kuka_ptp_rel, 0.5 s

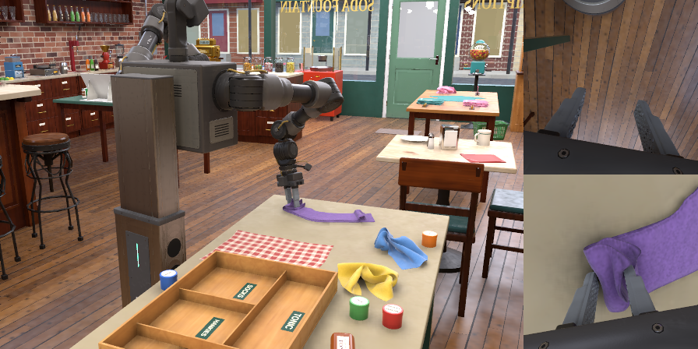R joints 87 15 -129 105 -66 -8 19, 414 -220 18, -9 -24 -97, -33 -91 26, 31. L joints 133 22 -146 132 -39 10 -172, 412 238 248, 0 0 -100, -7 100 0, 59. Torso joints 794. Base. Camera -1203 -1214 657, 79 56 -26, 58 -82 0

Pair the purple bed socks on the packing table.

R: PTP_REL {A1 0.28, A2 0.62, A3 0.01, A4 0.79, A5 0.05, A6 -0.34, A7 0.00}
R: GRIP(6.4)
L: PTP_REL {A1 -0.02, A2 0.07, A3 -0.05, A4 0.06, A5 0.01, A6 -0.10, A7 -0.04}
